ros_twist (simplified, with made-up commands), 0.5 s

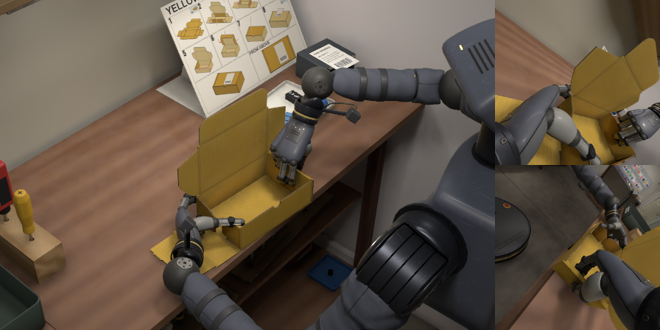R 531 -143 47, 9 -12 -99, -11 99 -12, 9, tips 14 40 122, 23 65 124, 6 62 123, -10 41 59, -21 40 54. L 587 58 57, -7 -99 -14, -100 7 3, 96, tips 21 30 115, 23 -125 114, 5 -101 126, -10 -38 59, -21 -38 54. Base. Camera -269 970 1227, 49 -58 -64, -76 -65 1

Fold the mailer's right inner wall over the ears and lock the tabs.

right_twist: {linear: {x: -0.001, y: -0.004, z: -0.002}, angular: {x: 0.00, y: 0.00, z: 0.00}}
right_gripper: {position: 0.000}
right_thumb: {thumb_x: 0.002, thumb_y: 0.013, thumb_z: -0.007}
right_index: {index_x: -0.002, index_y: -0.011, index_z: -0.003}
right_middle: {middle_x: 0.000, middle_y: -0.012, middle_z: -0.005}
right_ring: {ring_x: 0.000, ring_y: 0.001, ring_z: -0.003}
right_little: {little_x: 0.000, little_y: 0.002, little_z: -0.003}
left_twist: {linear: {x: 0.000, y: 0.000, z: 0.000}, angular: {x: 0.00, y: 0.00, z: 0.00}}
left_gripper: {position: 0.096}
left_thumb: {thumb_x: 0.015, thumb_y: 0.003, thumb_z: 0.004}
left_index: {index_x: 0.000, index_y: 0.000, index_z: 0.000}
left_middle: {middle_x: -0.007, middle_y: -0.037, middle_z: -0.005}
left_ring: {ring_x: 0.000, ring_y: 0.000, ring_z: 0.000}
left_little: {little_x: 0.000, little_y: 0.000, little_z: 0.000}
cmd_vel: {linear: {x: 0.000, y: 0.000}, angular: {z: 0.000}}
